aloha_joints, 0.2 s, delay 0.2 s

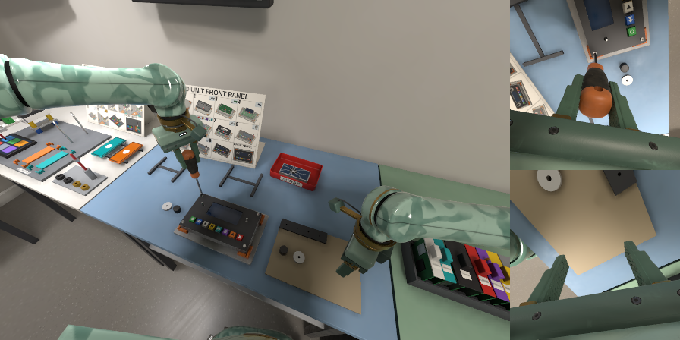R joints 78 55 -96 134 100 -100 56, 318 -207 97, -1 -1 -100, 83 -56 -1, 73. L joints 114 42 -115 96 129 -91 122, 502 232 211, 0 0 -100, -70 71 0, 31. Torso joints 356. Base. Camera 139 8 573, 69 7 -72, 10 -100 0
[1.994, 0.730, -2.009, 1.684, 2.256, -1.582, 2.121, 0.28, 1.363, 0.967, -1.668, 2.346, 1.745, -1.753, 0.979, 0.67, 0.356, 0.000, 0.000, 0.000]

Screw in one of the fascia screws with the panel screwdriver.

[1.893, 0.762, -1.873, 1.688, 2.213, -1.674, 1.317, 0.00, 1.366, 0.966, -1.667, 2.347, 1.748, -1.756, 0.981, 0.67, 0.355, 0.000, 0.000, -0.001]
